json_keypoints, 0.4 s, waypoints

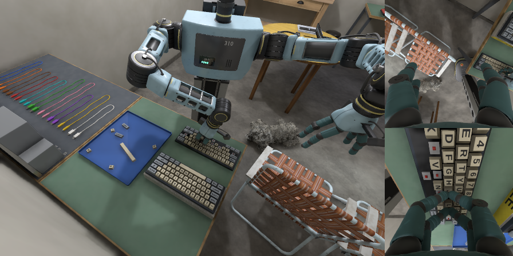R 357 -14 45, -9 -23 -97, 93 -37 0, 0, tips 18 -7 130, 19 6 130, -19 5 130, -19 -6 130. L 495 340 298, 0 0 -100, 0 -100 0, 112, tips 19 66 131, 19 -66 131, -19 -66 131, -19 66 131. Base. Camera 834 -34 688, -64 -4 -77, -13 99 6
{"right": {"points": [367.6, 13.9, 161.0, 347.7, -10.1, 44.6, 366.3, -17.5, 44.7], "thumb": [18.2, -7.4, 130.0], "index": [18.6, 6.4, 130.0], "middle": [-18.6, 5.2, 130.1], "ring": [-18.6, -5.5, 130.3]}, "left": {"points": [494.8, 340.5, 418.3, 494.8, 274.6, 298.4, 494.8, 406.3, 298.2], "thumb": [18.6, 66.1, 131.0], "index": [18.6, -66.1, 131.0], "middle": [-18.6, -66.1, 131.0], "ring": [-18.6, 66.1, 131.0]}, "base": [0.0, 0.0, 0.000]}

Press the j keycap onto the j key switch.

{"right": {"points": [368.8, 14.9, 172.1, 348.1, -10.5, 56.3, 366.6, -17.9, 56.3], "thumb": [18.2, 7.6, 123.0], "index": [18.6, -16.6, 117.2], "middle": [-18.6, -15.8, 118.1], "ring": [-18.6, 15.4, 118.3]}, "left": {"points": [497.3, 340.9, 417.6, 497.0, 275.0, 297.6, 497.0, 406.7, 297.6]}, "base": [0.0, 0.1, 0.000]}
